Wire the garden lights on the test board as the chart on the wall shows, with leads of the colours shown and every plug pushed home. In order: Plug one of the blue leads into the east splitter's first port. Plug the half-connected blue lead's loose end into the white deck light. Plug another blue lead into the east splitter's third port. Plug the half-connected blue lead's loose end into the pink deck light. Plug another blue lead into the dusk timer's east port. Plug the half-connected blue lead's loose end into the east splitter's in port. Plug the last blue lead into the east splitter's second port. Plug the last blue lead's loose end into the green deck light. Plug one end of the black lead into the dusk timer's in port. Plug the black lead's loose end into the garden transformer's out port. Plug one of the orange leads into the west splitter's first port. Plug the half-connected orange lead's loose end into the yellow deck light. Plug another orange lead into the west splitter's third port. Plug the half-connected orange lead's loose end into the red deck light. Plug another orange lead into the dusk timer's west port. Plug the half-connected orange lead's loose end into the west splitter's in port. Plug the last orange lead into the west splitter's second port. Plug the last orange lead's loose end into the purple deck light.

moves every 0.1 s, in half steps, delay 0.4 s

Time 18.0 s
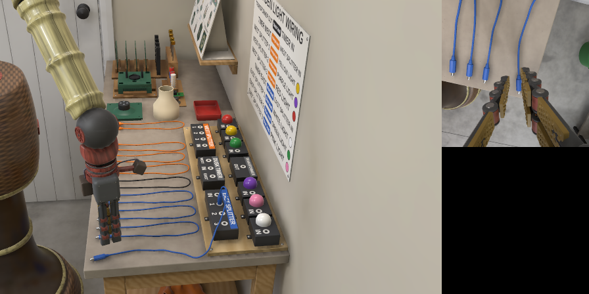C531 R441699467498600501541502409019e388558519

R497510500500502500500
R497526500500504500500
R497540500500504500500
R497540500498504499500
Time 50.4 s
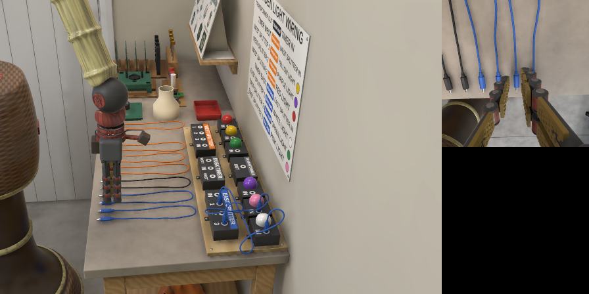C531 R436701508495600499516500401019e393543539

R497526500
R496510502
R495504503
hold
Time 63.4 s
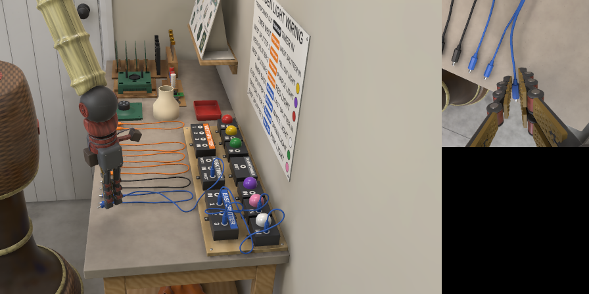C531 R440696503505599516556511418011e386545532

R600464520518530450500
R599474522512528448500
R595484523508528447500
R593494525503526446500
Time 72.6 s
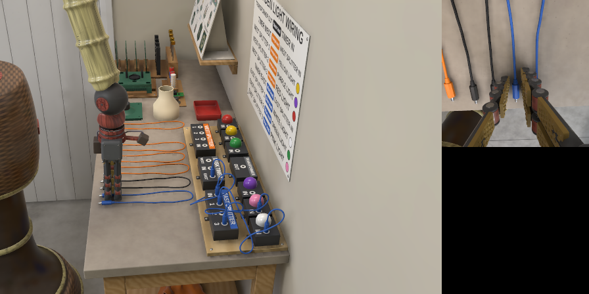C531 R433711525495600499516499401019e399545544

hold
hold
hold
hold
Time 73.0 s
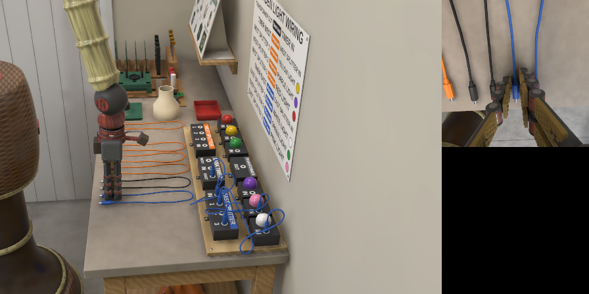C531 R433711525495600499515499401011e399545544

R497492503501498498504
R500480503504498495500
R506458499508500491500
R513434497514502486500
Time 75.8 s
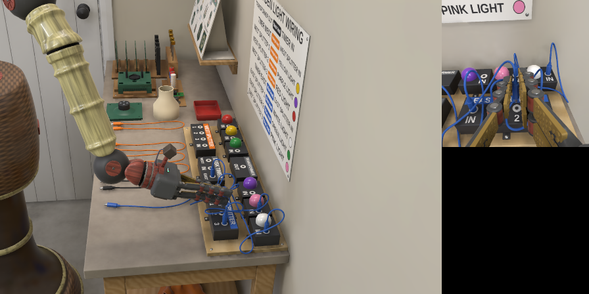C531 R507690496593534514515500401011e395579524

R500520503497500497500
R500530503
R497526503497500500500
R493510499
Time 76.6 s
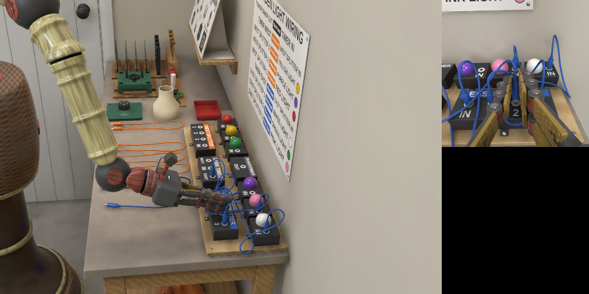C531 R507695496593534514515497401011e397584524

R483518504
R486524504
R488524505501500506500
R488524505501500508500
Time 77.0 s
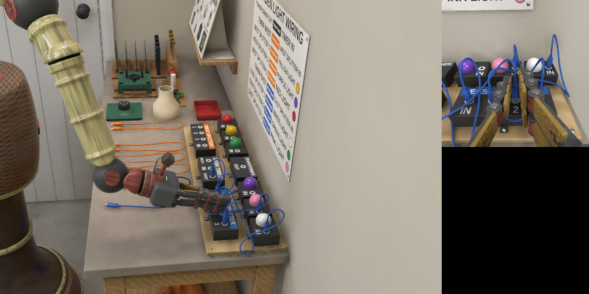C531 R506695496593533514516497401011e396584523

hold
R489516507
R488518505
R491512505502500504500
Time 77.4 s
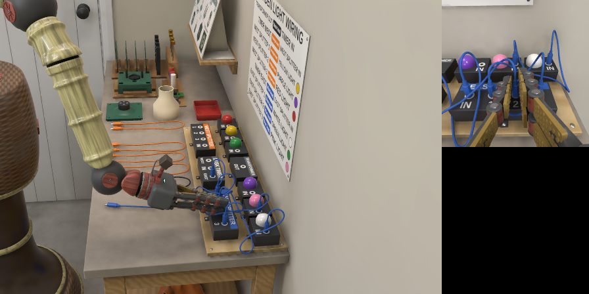C531 R505697496593534514516497401011e396585523

R495504503502500501500
R497498503
hold
R497498503500500500500
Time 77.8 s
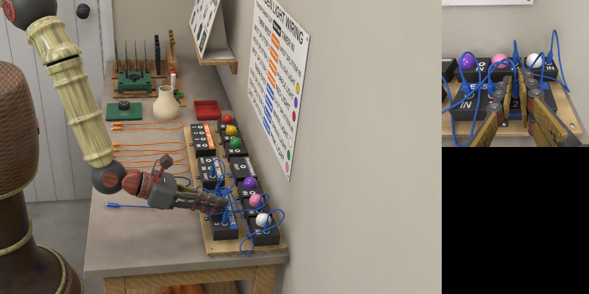C531 R505697496593534514516497401011e396585522

hold
hold
R497496500
hold
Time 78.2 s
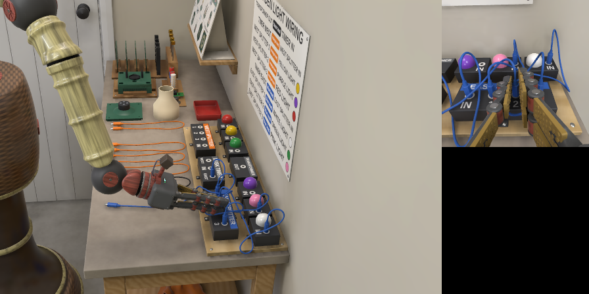C531 R505697496593534514516498401011e396585523

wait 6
R497496500500500500510
R497496500500500500508
hold
hold
hold
R497494503
hold
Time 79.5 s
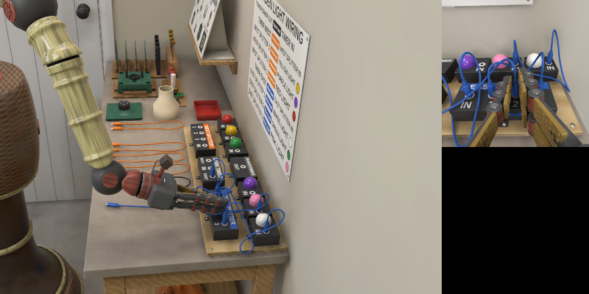C531 R505697496593534514516498401011e396585522

R489492501
R476490498
R453480495500502503500
R431468493502502507500
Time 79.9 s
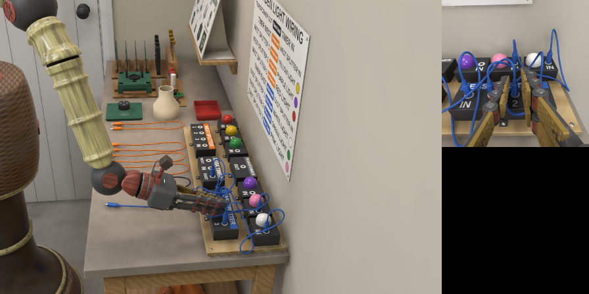C531 R505697496593534514516498401019e396585522

R424452489502504517500
R422444491503506534500
R426442499506506546500
R419452511508506553500
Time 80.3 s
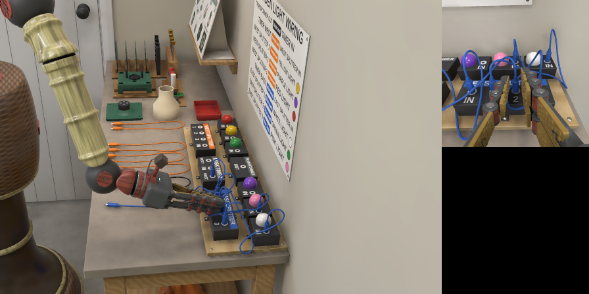C531 R499695495593535513515498401019e391578522

R413472524511504556500
R409486532513504557500
R407502538513504557500
R409514539508504556500
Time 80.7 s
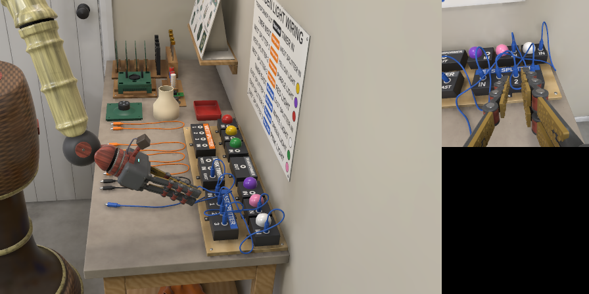C531 R483685494582556511510505401019e383555526

R410524540506502556500
R413532540500502557500
R418542536493502556500
R430550535487504554500
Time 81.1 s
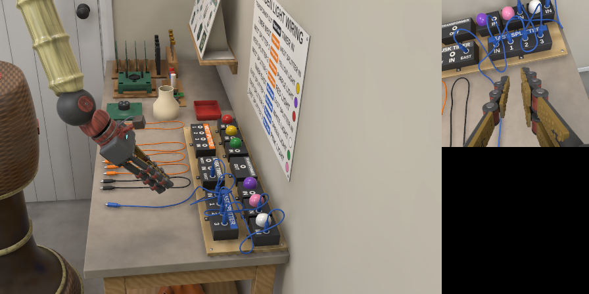C531 R465683501557581514503515401019e381540531

R442550530483504549500
R453544526483506540500
R465532518486504530500
R475520511489504520500
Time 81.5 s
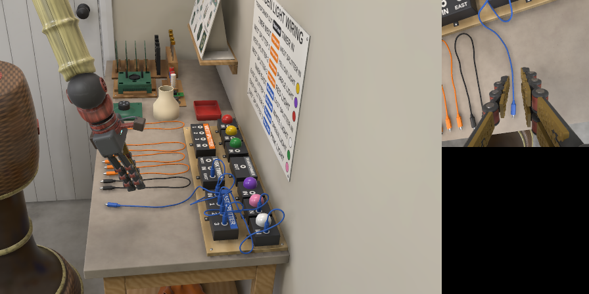C531 R448691508523596513495514401019e387536535

R488508505494502511500
R492502504
R496498502499500502500
hold
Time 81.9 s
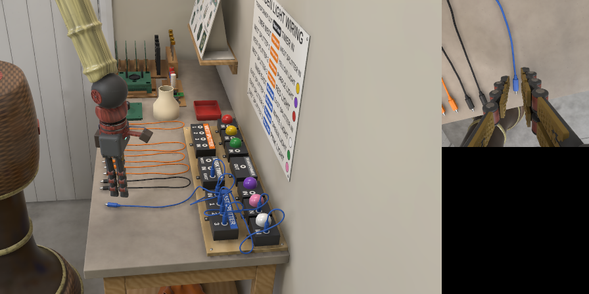C531 R440699513499600503490503401019e395540539

hold
R499510502
R499526502
R496540502
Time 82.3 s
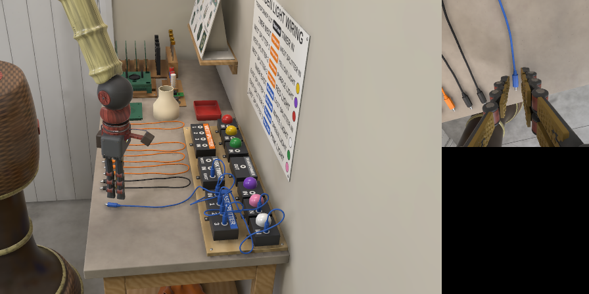C531 R439700513496600501489500401019e395541540

R497542500
R497536500
R496526502
R497512500
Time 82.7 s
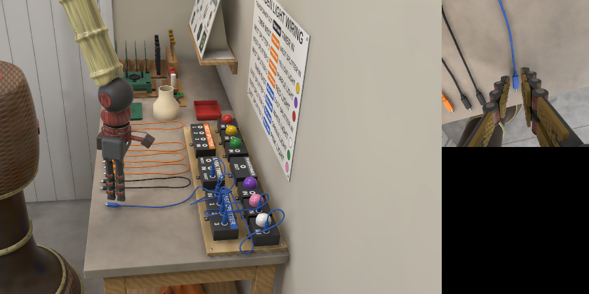C531 R439704513495600501489500401019e398544539

hold
hold
R497502503502500501491
R497502503502500501491
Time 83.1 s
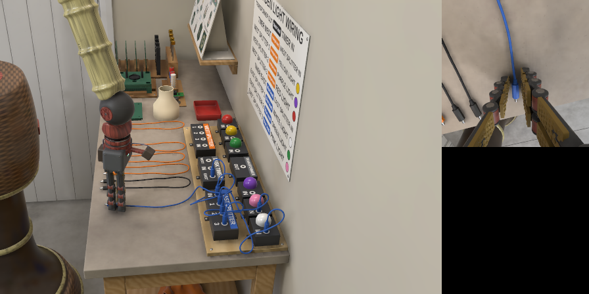C531 R439711513495600500489500401019e400548537

R497504503500498500491
hold
hold
R497502503502500501494
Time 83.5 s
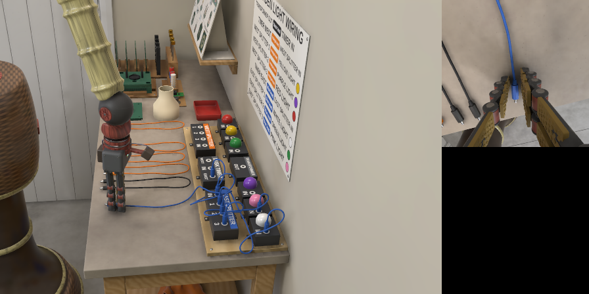C531 R439711513496600500489500401019e400549537

hold
hold
hold
hold
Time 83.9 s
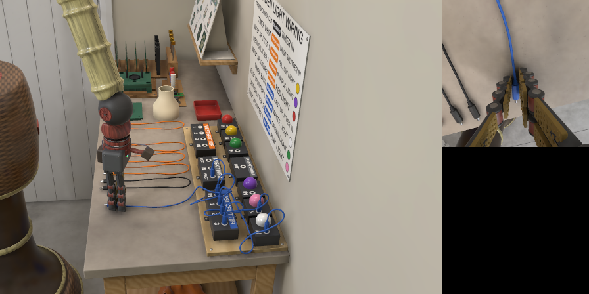C531 R439711513496600500490499401011e400549538

hold
hold
R498494506
R499482504504498498500
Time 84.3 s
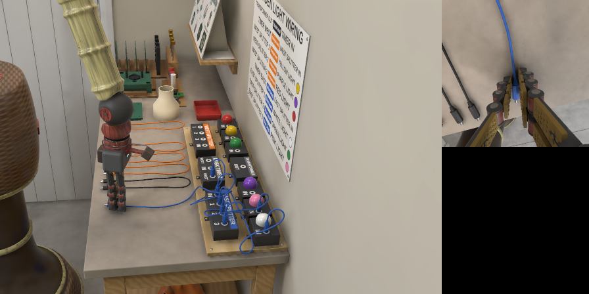C531 R439711513496600500489499401010e400549537

R506458505506498492500
R513432506508498484500
R529416518511496478500
R548412537516494471500
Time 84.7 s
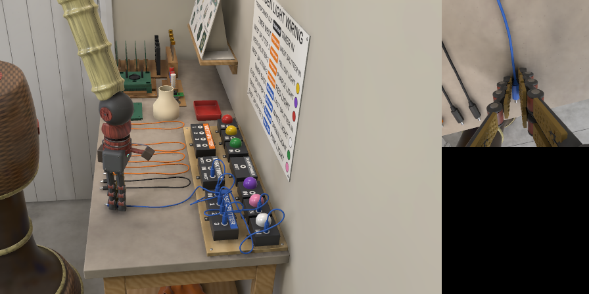C531 R439710513496600501490500400010e400548538

R569414554519494467500
R583420566518496463500
R591428572515496460500
R593436579509496461500
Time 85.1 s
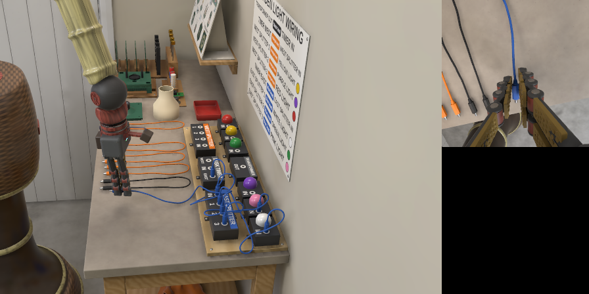C531 R445696517510599507493508401010e392537540

R598446583505496460500
R598454586502498460500
R599466587497498459500
R599474587496496458500
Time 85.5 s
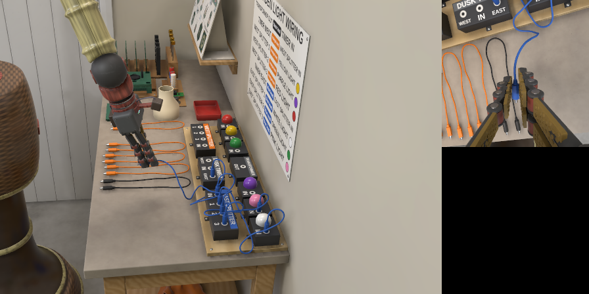C531 R463682531534592517499518402010e387531548

R600482590493496458500
R598486591491496457500
R598488591491494457500
R594492587491494457500
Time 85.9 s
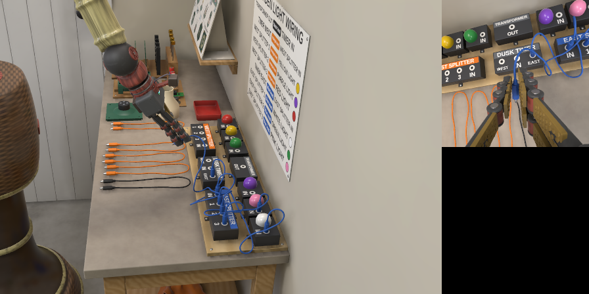C531 R484675548557581516506516401010e387534558

R586506575493494461500
R571532556495496468500
R556552536497496472500
R543566520499496476500
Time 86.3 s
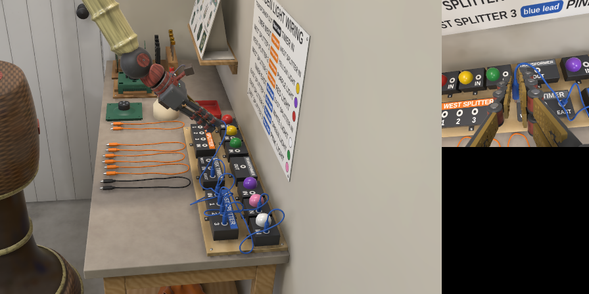C531 R504674565577563515513507401010e386549569

R531560513498496480500
R519544508499496486500
R511522506
hold
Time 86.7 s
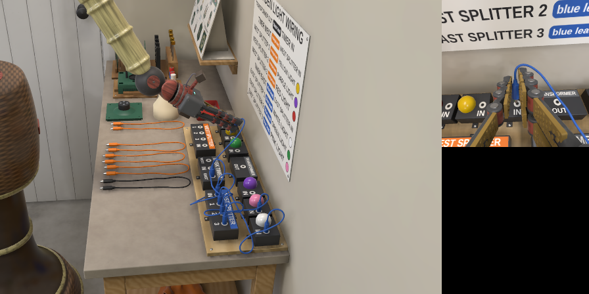C531 R517683573587547516517502401010e393568572

hold
hold
hold
R500514500496500499500
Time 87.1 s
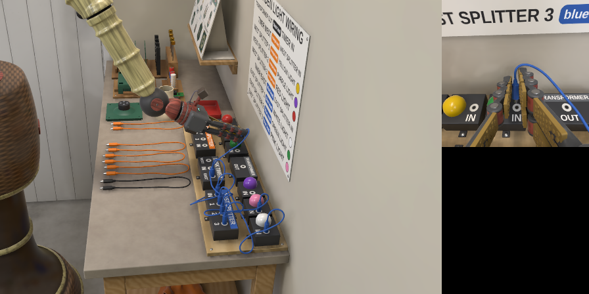C531 R520690574589542517519500402010e396576572

R500526500493500496500
R496530502494500498500
R494518501497500500500
R487508500
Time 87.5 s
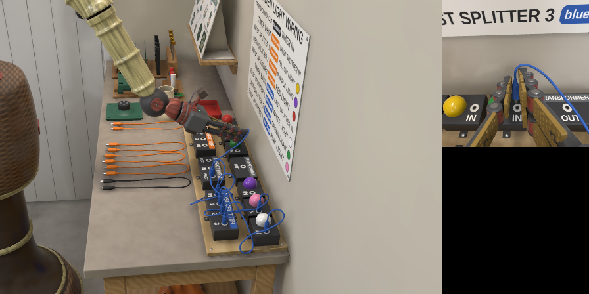C531 R520691574589542517519499402010e397577572

R478504498
R474506497
R476510498
R480516499501500506500
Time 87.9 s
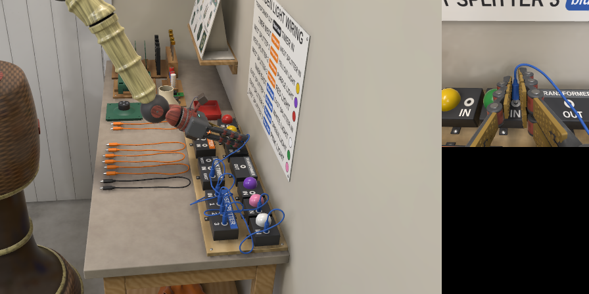C531 R520695574590541516519496402010e398581572

R484522500499500507500
R486524501
R486524501499502507500
R486524501
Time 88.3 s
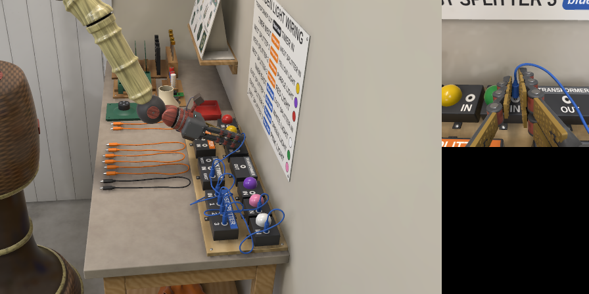C531 R518695574590541516519496402011e397580572

R487516503499500507500
hold
hold
R492508501500500503500
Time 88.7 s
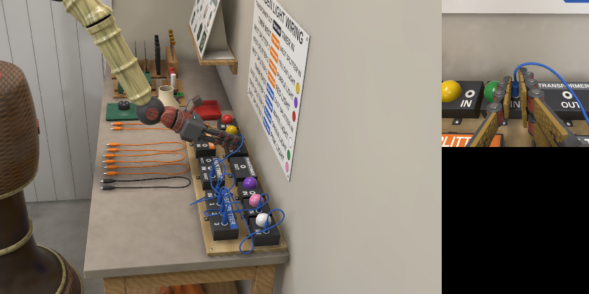C531 R517697574590542515518496402011e397581572

R497502500500500500500
R497500500
hold
hold
R497496500500500500500
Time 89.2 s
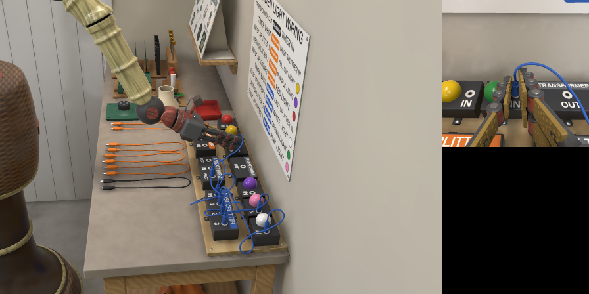C531 R517697574590542515519496402011e397581572

hold
hold
hold
hold
hold
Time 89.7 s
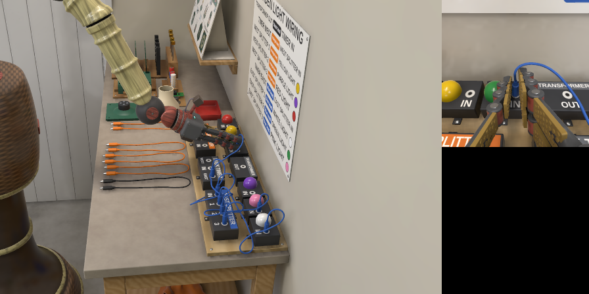C531 R517697574589542515519496402011e397580572

hold
hold
R497496500500500500510
R497496500500500500508
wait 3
R497494503
R493492502
R482490500
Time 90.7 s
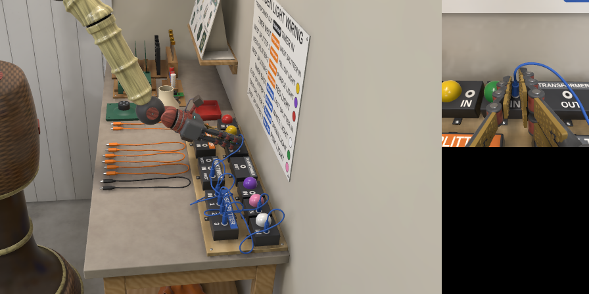C531 R517697573589542516519497402017e397580572

R465484495
R444468490500500503500
R428450487501500508500
R423428486503500521500
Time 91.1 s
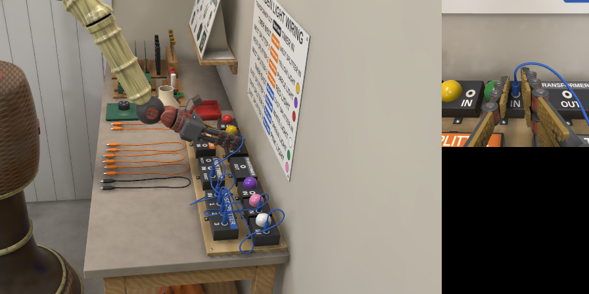C531 R516696573589542515519496402019e396579572

R422420482506500534500
R412426472507498545500
R395448461508496550500
R386472450507496552500
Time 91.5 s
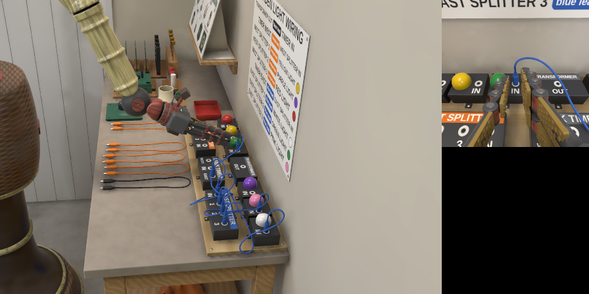C531 R503688571586548516519499402019e387566571

R381492446507496552500
R381512446504496552500
R381524446501494550500
R383534450496494549500
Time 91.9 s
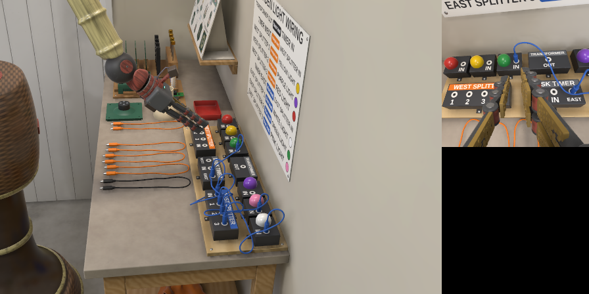C531 R483676564568571520519510402019e379541567

R383542450492494551500
R392550455486494548500
R405558461480496543500
R419562470477498538500
